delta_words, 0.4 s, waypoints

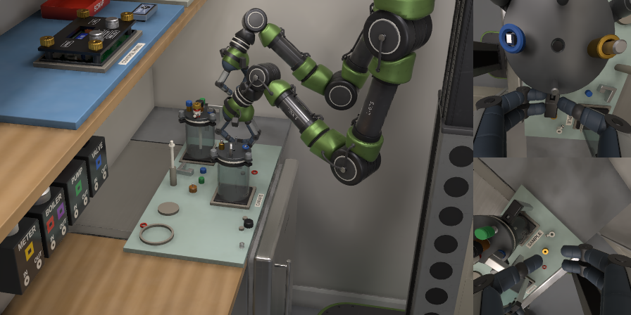R 0 910 2040, 0 100 0, 81 0 59, 24, tips 0 -21 129, 12 20 130, -12 20 131. L 10 969 1802, 1 100 0, -98 1 21, 13, tips 0 15 129, 12 -15 130, -12 -15 130. Base. Camera 1117, 0 49 87, 100 0 0

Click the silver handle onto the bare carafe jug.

R right 0t500500500i500500500m500500500 L down 9 close 13t500480485i500517490m500518489 B500500500
